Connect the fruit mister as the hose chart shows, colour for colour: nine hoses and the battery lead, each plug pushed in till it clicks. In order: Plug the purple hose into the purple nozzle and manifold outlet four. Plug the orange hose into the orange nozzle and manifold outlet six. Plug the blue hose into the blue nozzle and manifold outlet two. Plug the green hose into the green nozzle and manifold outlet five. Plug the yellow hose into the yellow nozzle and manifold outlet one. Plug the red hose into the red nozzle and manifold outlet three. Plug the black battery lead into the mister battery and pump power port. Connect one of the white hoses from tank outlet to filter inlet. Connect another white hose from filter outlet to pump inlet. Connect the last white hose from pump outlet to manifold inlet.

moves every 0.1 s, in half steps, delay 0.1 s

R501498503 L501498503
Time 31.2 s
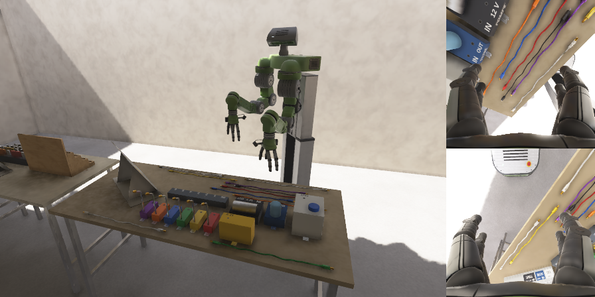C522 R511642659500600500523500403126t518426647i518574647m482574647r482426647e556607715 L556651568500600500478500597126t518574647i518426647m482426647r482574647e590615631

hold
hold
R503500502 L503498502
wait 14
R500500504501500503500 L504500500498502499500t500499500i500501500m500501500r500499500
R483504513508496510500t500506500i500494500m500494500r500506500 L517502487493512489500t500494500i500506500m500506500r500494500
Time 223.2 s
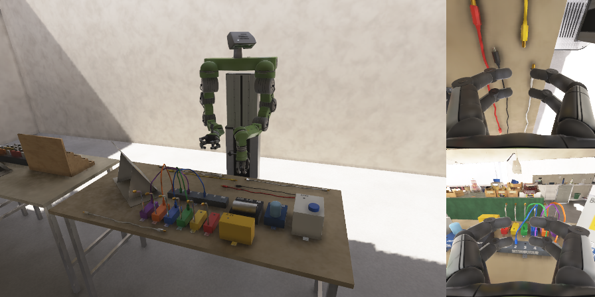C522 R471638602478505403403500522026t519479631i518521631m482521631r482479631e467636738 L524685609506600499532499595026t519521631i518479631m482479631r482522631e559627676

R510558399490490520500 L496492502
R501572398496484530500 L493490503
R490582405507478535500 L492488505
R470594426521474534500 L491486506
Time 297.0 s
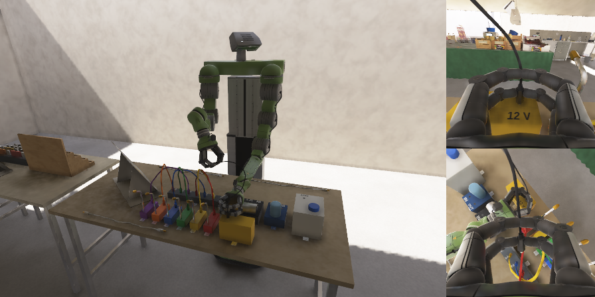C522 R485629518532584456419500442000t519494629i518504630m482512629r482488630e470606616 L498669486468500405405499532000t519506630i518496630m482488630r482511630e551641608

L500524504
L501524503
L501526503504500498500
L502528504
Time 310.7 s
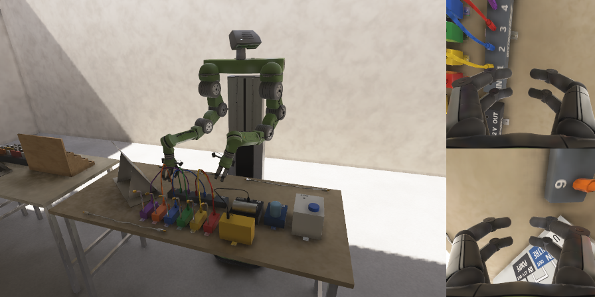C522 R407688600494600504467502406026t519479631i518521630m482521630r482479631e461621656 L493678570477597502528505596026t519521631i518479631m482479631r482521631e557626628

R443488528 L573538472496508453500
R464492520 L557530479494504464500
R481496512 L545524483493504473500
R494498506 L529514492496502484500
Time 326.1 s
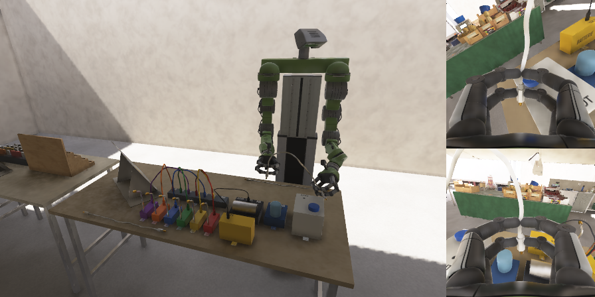C522 R548640526489503401401493510000t519493629i518507630m482512629r482488629e568639666 L602655497445530422430536562000t519508629i518493631m482489630r482512629e658637620

R482580552502496489500e512538538 L466478514483486532500e497508505
R474590543 L474482531486486531500
R472596539e511532516 L483488551489482533500
R472592534498500499500 L492490568490480536500
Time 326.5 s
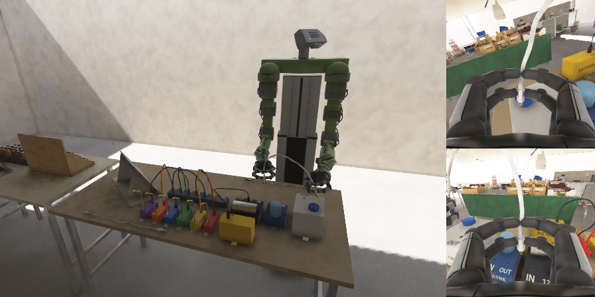C522 R544657536492505400400499508000t519493629i518507630m482512629r482488629e571647673 L595650500450508414417525550000t519508629i518493631m482489630r482513629e659638625

R474586531 L497492585496478533500
R478568524 L500492592505478526500
R484554518 L500494584509482520500
R489540514 L494498567510488515500
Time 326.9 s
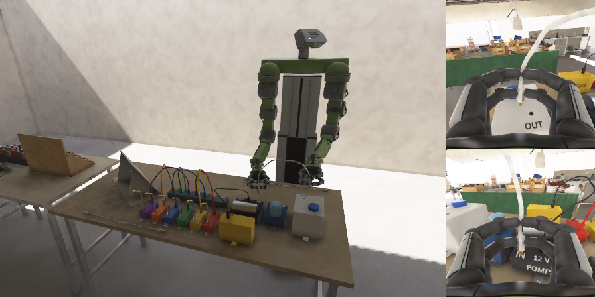C522 R539673542492505400400500508000t519493629i518507630m482512629r482488629e572649673 L595648517464499407407506536000t519508629i518493631m482489630r482513629e663627635

R495522509 L488504520506494509500
R498508503 L481508477
L480514455
L482518456
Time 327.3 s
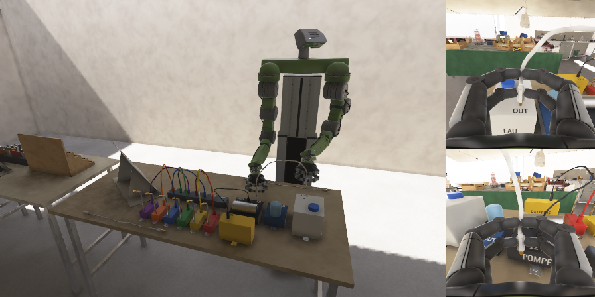C522 R537677543492505400400500508000t519493629i518507630m482512629r482488629e572649672 L593650518467500405405500533000t519508629i518493631m482489630r482513629e661626632

L488520467500500500500
L492518479
L496518488
Ri500473478 L496516491
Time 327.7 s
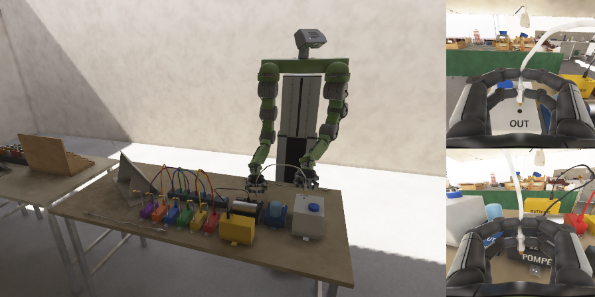C522 R537677543492505400400500508000t519493629i518507630m482512629r482488629e572649672 L590654512468500405405500532000t519508629i518493631m482489630r482513629e658629627

hold
hold
L502500501
hold
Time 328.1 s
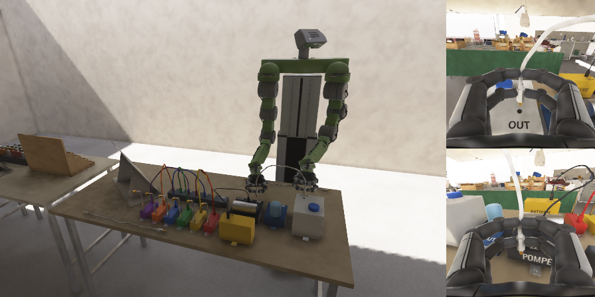C522 R537677543492505400400500508000t519493629i518507630m482512629r482488629e572649672 L590656510467500405405500533000t519508629i518493631m482489630r482513629e656630626

hold
hold
L502506504
L502514504503500499500
L503518502
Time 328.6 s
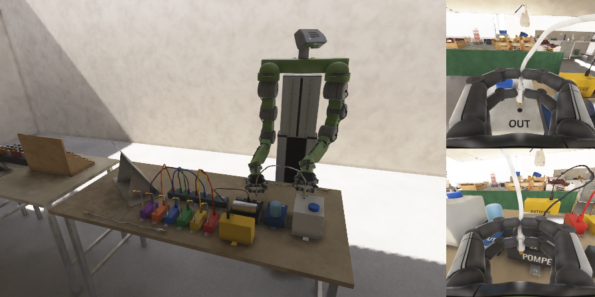C522 R537677543492505400400500508000t519493629i518507630m482512629r482488629e572649672 L590657511467501405405500533000t519508629i518493631m482489630r482513629e656630626

L502514501
L502512501
L501512503
L501514503
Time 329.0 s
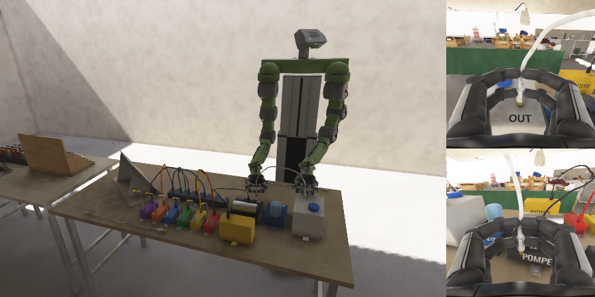C522 R537677543492505400400500508000t519493629i518507630m482512629r482488629e572649672 L590660511467501405405500533000t519508629i518493631m482489629r482513629e656632625

L501514503
L502518501
L502520501r500474481
L502520501
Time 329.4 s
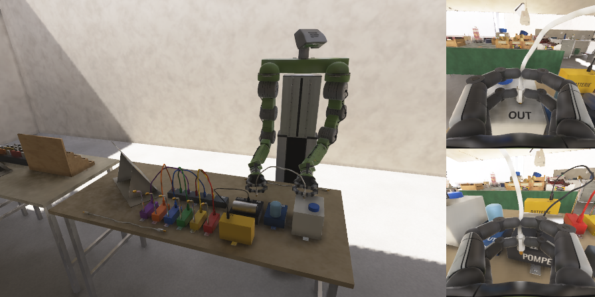C522 R538677543492505400400500508000t519493629i518507630m482512629r482488629e572649672 L590662511467501405405500533000t519508629i518493631m482489629r482512629e656633625

L501522503
L503524502
L503526502
L502528501
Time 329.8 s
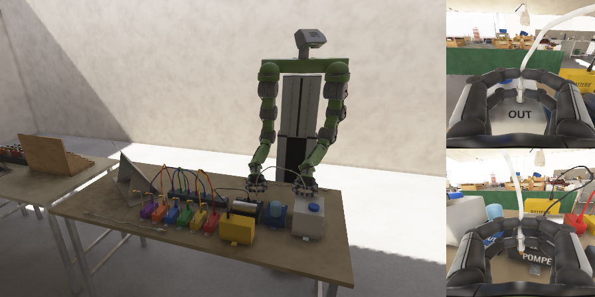C522 R538677543492505400400500508000t519493629i518507630m482512629r482488629e572649672 L590663511467501405405500533000t519508629i518493631m482489629r482512629e655634625

L502526501
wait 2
L502516501t499484489i500526478m500525482r500475483
L502510501t499493495i500514488m500515491r500485491
Lt500503500i500498497m500501499r500498499
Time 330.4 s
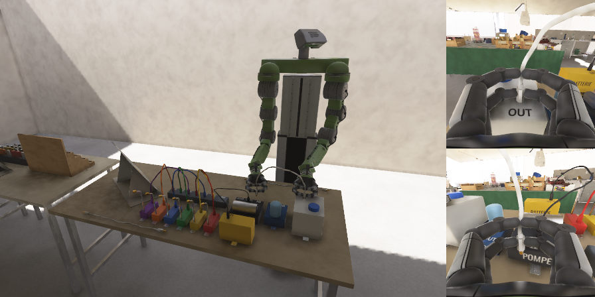C522 R538677543492505400400500508000t519493629i518507630m482512629r482488629e572649672 L590664511467501405405500533000t519508629i518493631m482489629r482512629e655634625

R504500498 L502508504t500508501i500491499m500495501r500504501
R520492494507498500500 L508504517t500508503i500490500m500495502r500505502
R538484491513498498500 L514494532t500507502m500495501
R547476491513500498500 L516482540t500502501i500497501m500498501
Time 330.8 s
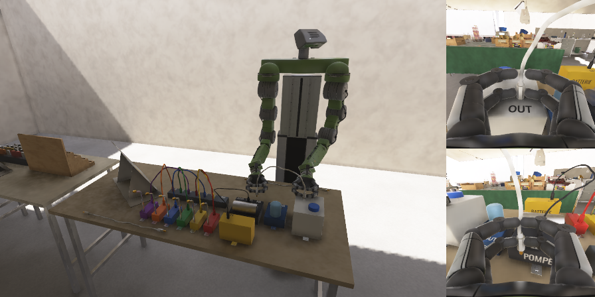C522 R540677542493508401400500507000t519493629i518507630m482512629r482488629e572649674 L591664513467502405405500533015t518516631i518485630m482484631r482516630e658633627

R550476495508502498500 L515478544r500501500
R550476495506502501500 L516480543m500501500r500499500
R565474490497504501500 L529470534t500504500i500496500m500496500r500504500
R591464481483506501500 L552452522500498500500
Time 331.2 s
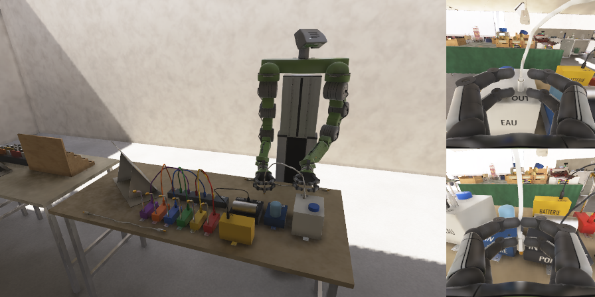C522 R550672541491514401400500509000t519493629i518507630m482512629r482488629e570646676 L594660521467502406405500533018t518517631i518483631m482483631r482517631e663630634

R601470477478506501500 L572434509500494500500
R584486474486508501500 L583424494501492498500
R547506461493506500500 L572420493503490499500
R513518436496504500500 L551424501503490499500
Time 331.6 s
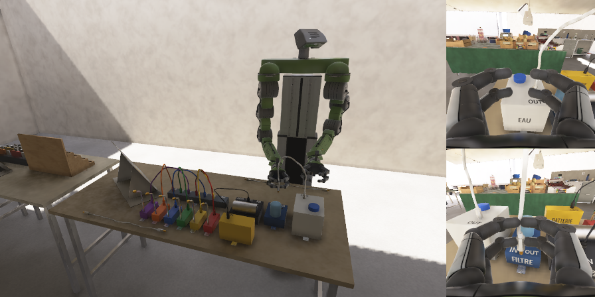C522 R568668535486503401401501514000t519493629i518507630m482512629r482488629e566648670 L609647522471504404404501529026t518521631i518479631m482479631r482521631e669620644

R492524425 L517434515500492500500
R487530433 L480452525500494500500
R490532452 L461472530501496498500
R493530470 L459486529501496498500
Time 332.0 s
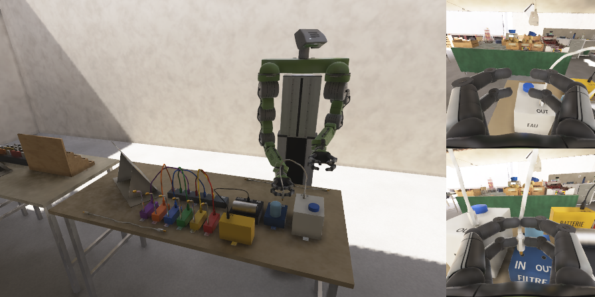C522 R568673521485501401401501515000t519493629i518507630m482512629r482488629e568649655 L610635525476505403403500524026t518521631i518479631m482479631r482521631e672618646

R495520485 L470492522
R498510496e500498493 L486494512e501516494
Re501492494
hold
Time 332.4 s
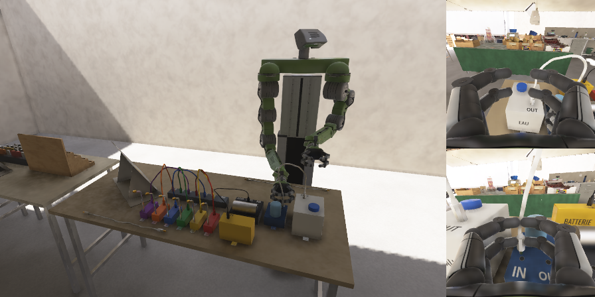C522 R567677518485501401401501515000t519493629i518507630m482512629r482488629e569649652 L606633529477505403403501523026t518521631i518479631m482479631r482521631e673619644

R501498503
hold
hold
hold
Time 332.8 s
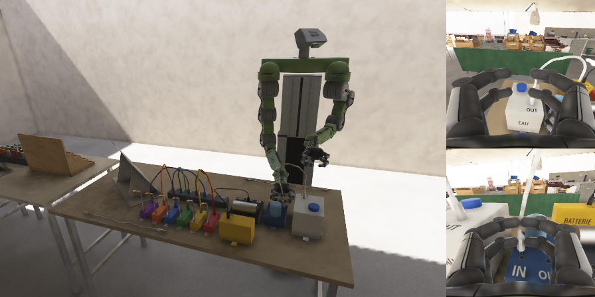C522 R567677518485502401401501515000t519493629i518507630m482512629r482488629e569648652 L606633528477505403403501523026t518521631i518479631m482479631r482521631e673619644

R498498503
hold
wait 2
R501504503
R501512503
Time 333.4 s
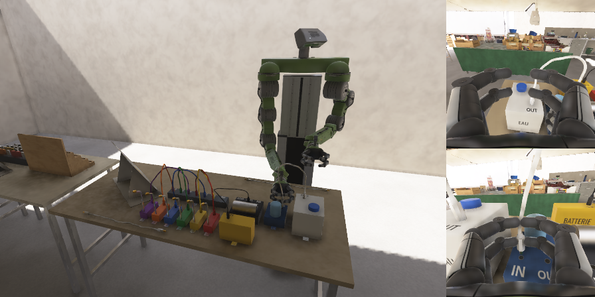C522 R567677518485502401401501515000t519493629i518507630m482512629r482488629e569648652 L606633529477505403403501523026t518521631i518479631m482479631r482521631e673619644

R502516504
R501514503
R502512501
R499512502
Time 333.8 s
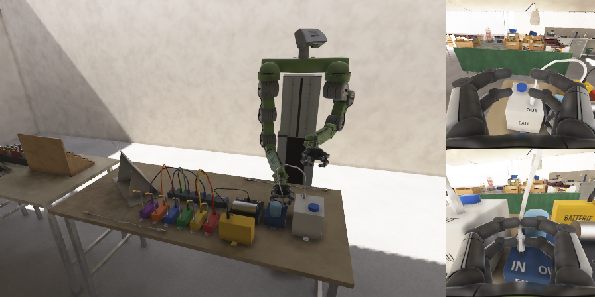C522 R567680518485501401401501515000t519493629i518507630m482512629r482488629e569648650 L606633529477505403403501523026t518521631i518479631m482479631r482521631e673619644

R501516503
R501520503500500500500
R501522503
R501520503
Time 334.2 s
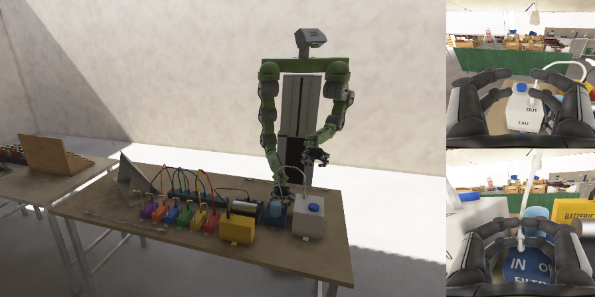C522 R567682518485500401401502515000t519493629i518507630m482512629r482488629e569648649 L606633529477505403403501523026t518521631i518479631m482479631r482521631e673619644

R501522503502498501500
R500526504
R500526504
R500526504
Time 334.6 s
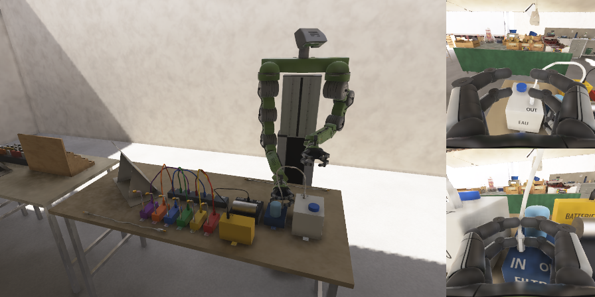C522 R567682518485500401401501515000t519493629i518507630m482512629r482488629e569648648 L606633529477505403403501523026t518521631i518479631m482479631r482521631e673619644

R500522504502500501500
R500526504
hold
L498502496
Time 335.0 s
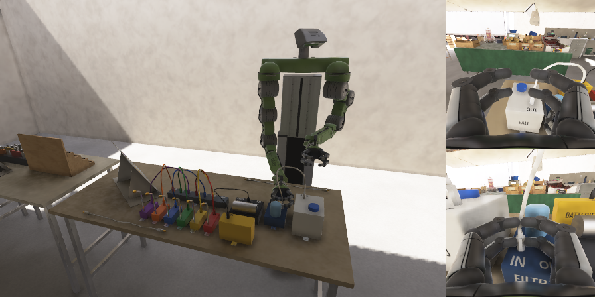C522 R567683518485499401401501515000t519493629i518507630m482512629r482488629e569648648 L606633529477505403403501523026t518521631i518479631m482479631r482521631e673619644

L499502495502500501500
hold
L498502496
R498506499502500501500t499515490i500475481m500476484r500525484 L498502496
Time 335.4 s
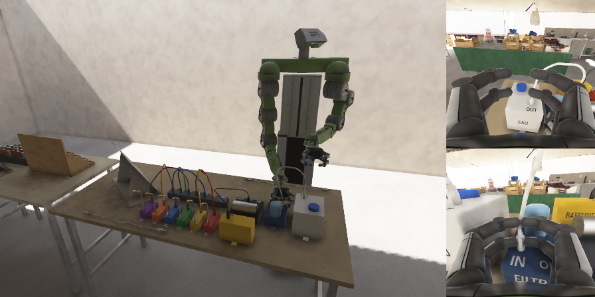C522 R567683518485500401401501515000t519493629i518507630m482512629r482488629e569648648 L606633529477505403403500523026t518521631i518479631m482479631r482521631e673619644

R499512502t499506495i500487491m500486492r500514492
R501514503502500501500t500495500i500503498m500500499r500501499
Rt500491501i500509500m500505501r500496501
R502510513t500491502i500510500m500505502r500495502
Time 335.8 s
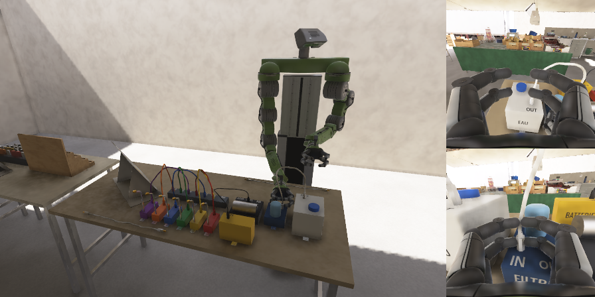C522 R567683518485500401401501515003t518490629i518509630m482513629r482487629e569648649 L606633529477506403403500523026t518521631i518479631m482479631r482521631e673619644

R503496530i500509501m500505502
R505480553t500498501i500503501m500502501r500498501
R508474575
R501472583505494508500t500496500i500503500m500504500r500496500
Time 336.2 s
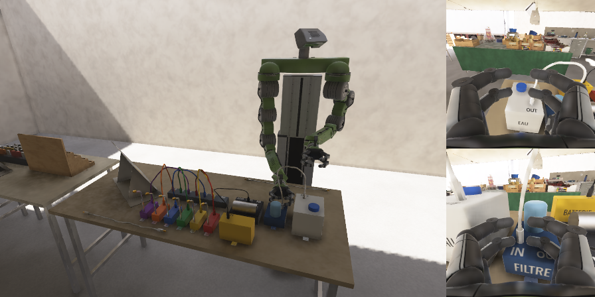C522 R568683526486502401401501514019t518483631i518518631m482517631r482483631e568649660 L606633528477506403403500523026t518521631i518479631m482479631r482521631e673619644

R488478577515486521500
R482486560522484530500m500503500
R485492540520486529500t500499500
R490496524518486525500
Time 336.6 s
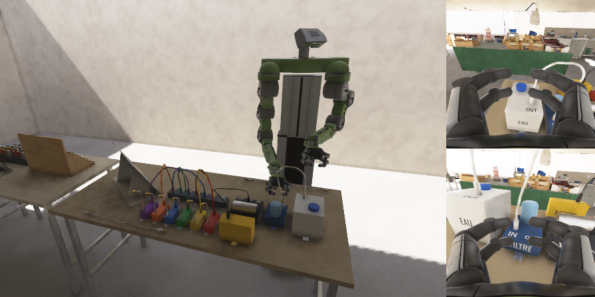C522 R565679540493512401401485505026t518479631i518521630m482521631r482479631e567647676 L606633529477506403403500523026t518521631i518479631m482479631r482521631e673619644

R492496521519488523500
R492494521520488524500
R490492524526486527500
R488492523527486528500
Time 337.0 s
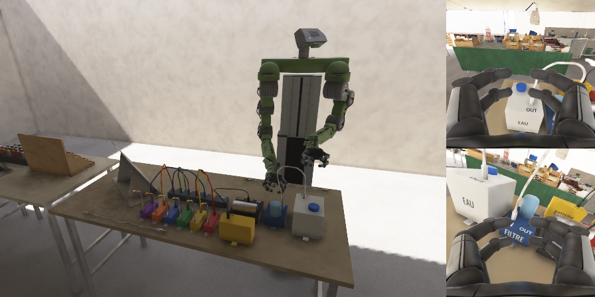C522 R564679545499525403406468492026t518479631i518521631m482521631r482479631e569640679 L606633528477506403403500523026t518521631i518479631m482479631r482521631e673619644

R487494525531484533500
R486494527537480539500
R485492528542478542500
R483494527544478543500
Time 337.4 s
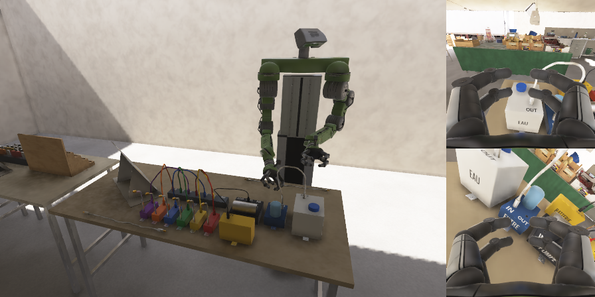C522 R561679550502544410417451474026t518479631i518521631m482521631r482479631e570635680 L606633529477506403403500523026t518521631i518479631m482479631r482521631e673619644

R483494527544478543500
R484494530544476543500
R486494531543476545500
R486496531543476545500
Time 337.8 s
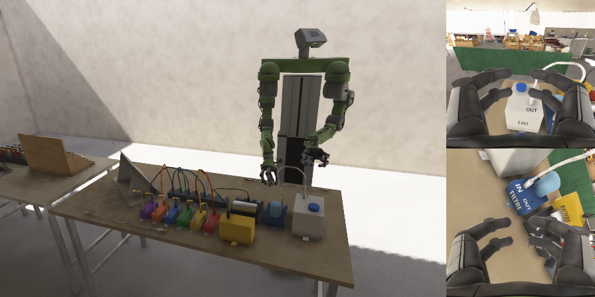C522 R557678557496572431444441442026t518479631i518521631m482521631r482479631e569630676 L606633529477506403403500523026t518521631i518479631m482479631r482521631e673619644

R487496532541476544500
R487496532538478542500
R492498525529482534500
R497498512
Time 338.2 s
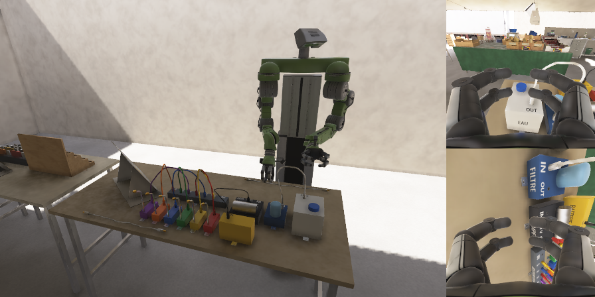C522 R553678564481585450473447420026t518479631i518521631m482521631r482479631e568628672 L606633529477506403403500523026t518521631i518479631m482479631r482521631e673619644

R501500503504498505500
hold
R502500501
B499497500
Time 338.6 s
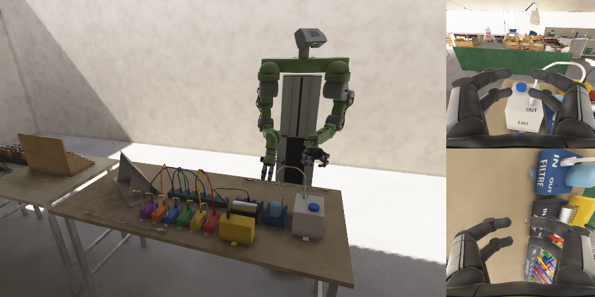C522 R553678565478585453478449417026t518479631i518521631m482521631r482479631e568628671 L606633529477506403403500523026t518521631i518479631m482479631r482521631e673619644

B495488499
B488475497
B482463495
B478452494
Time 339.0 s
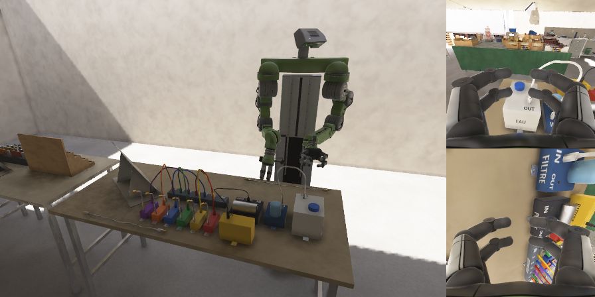C522 R548678569477586454477449417026t518479631i518521631m482521631r482479631e561628679 L601634532476506403403499524026t518521631i518479631m482479631r482521631e666619650

B475445493
B473442493
B473443493
B476447494
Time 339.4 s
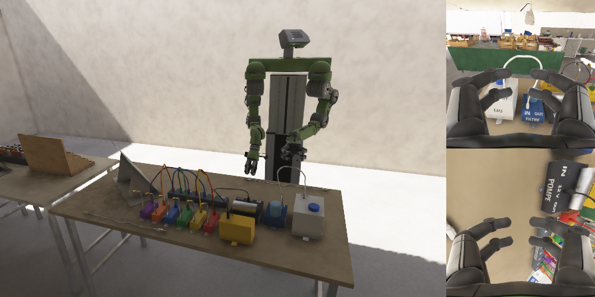C522 R526678589477585453475449418026t518479631i518521631m482521631r482479631e542628697 L577633551474506403403500526026t518521631i518479631m482479631r482521631e646619667

B479454494
B483464495
B488475497
hold
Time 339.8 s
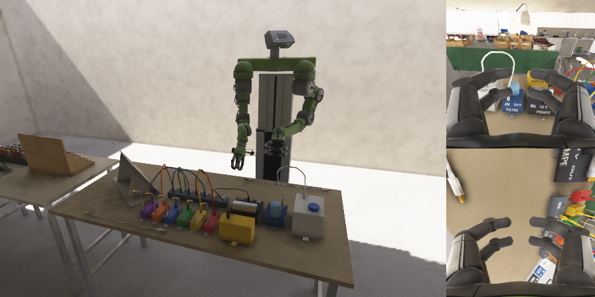C522 R510678604476585454474449418026t518479631i518521631m482521631r482479631e529628710 L561633565473506404404500527026t518521631i518479631m482479631r482521631e633619678

hold
hold
hold
hold
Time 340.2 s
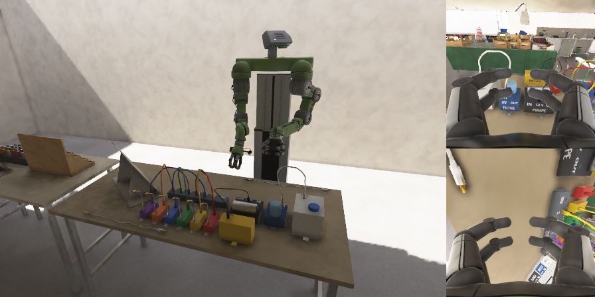C522 R510678604476585454474449418026t518479631i518521631m482521631r482479631e529628710 L561633565473506404404500527026t518521631i518479631m482479631r482521631e633619679

hold
hold
hold
hold
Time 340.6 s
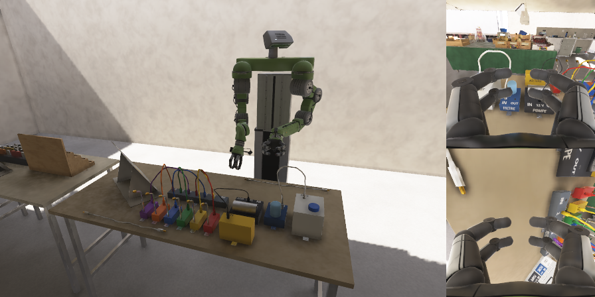C522 R510678605476585454474449418026t518479631i518521631m482521631r482479631e529628710 L560633566473506404404500527026t518521631i518479631m482479631r482521631e633619678

hold
hold
R503500502 L483492494494510506500
R504500505 L461484490488522512500
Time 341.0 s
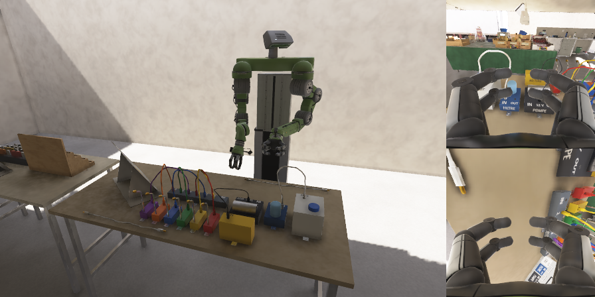C522 R510678604476585454474449418026t518479631i518521631m482521631r482479631e529628710 L561633566473506404404500527026t518521631i518479631m482479631r482521631e633619678

R506502506 L444476485486534515500
R507502504 L437472480491540515500
R508502502 L449476483499534509500
L465480488506526501500
